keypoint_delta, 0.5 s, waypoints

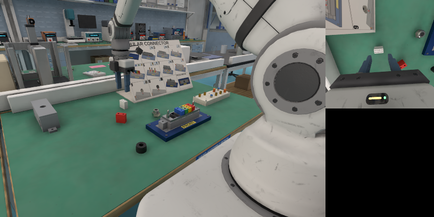R -160 249 732, 1 100 -1, 73 -1 -68, 47. Base. Camera 346, 2 42 91, 100 -4 0

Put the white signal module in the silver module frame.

R497563500499499502499500502
